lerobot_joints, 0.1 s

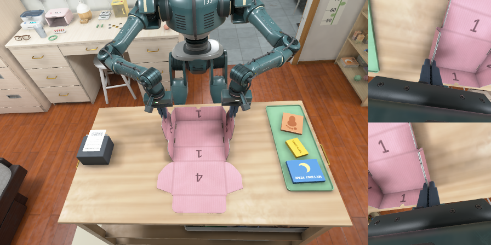R joints 72 31 -70 87 76 -96 51, 513 -142 140, -1 6 -100, 0 -100 -6, 2. L joints 70 32 -68 86 75 -97 50, 518 151 139, 0 -6 -100, 0 -100 6, 2. Torso joints 430. Base. Camera 1147 34 867, -63 -9 -77, -4 100 -9
{"right_j1.pos": 71.6, "right_j2.pos": 31.3, "right_j3.pos": -69.7, "right_j4.pos": 86.5, "right_j5.pos": 76.1, "right_j6.pos": -96.4, "right_j7.pos": 51.4, "right_grip.pos": 2, "left_j1.pos": 70.4, "left_j2.pos": 31.6, "left_j3.pos": -67.6, "left_j4.pos": 85.7, "left_j5.pos": 74.7, "left_j6.pos": -97.5, "left_j7.pos": 49.7, "left_grip.pos": 2, "t1.pos": 430.0, "forward.pos": 0.0, "left.pos": 0.0, "turn_left.pos": 0.0}

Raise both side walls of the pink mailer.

{"right_j1.pos": 72.5, "right_j2.pos": 27.6, "right_j3.pos": -69.9, "right_j4.pos": 85.4, "right_j5.pos": 75.9, "right_j6.pos": -96.8, "right_j7.pos": 53.6, "right_grip.pos": 1, "left_j1.pos": 72.0, "left_j2.pos": 28.1, "left_j3.pos": -68.8, "left_j4.pos": 84.5, "left_j5.pos": 75.3, "left_j6.pos": -97.3, "left_j7.pos": 52.4, "left_grip.pos": 0, "t1.pos": 431.0, "forward.pos": 0.1, "left.pos": -0.1, "turn_left.pos": 0.0}
